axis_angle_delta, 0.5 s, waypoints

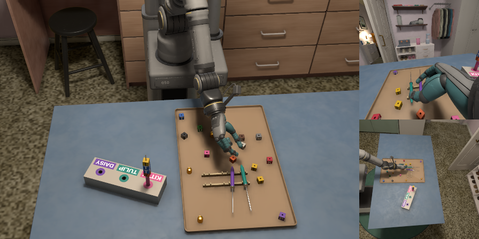R 581 144 927, 41 63 -66, 86 -50 6, 13, tips 12 21 104, 13 58 105, 5 36 62. Base. Camera 1356 -87 1852, -70 6 -71, 8 100 0

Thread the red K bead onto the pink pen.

position: -1.2 7.6 -3.0; rotation: -0.10 0.16 0.98 23.1; gripper: 1.3; thumb: 0.0 0.0 0.0; index: 0.0 0.0 0.0; middle: 0.0 0.0 0.0
base: 0.0 0.0 0.0
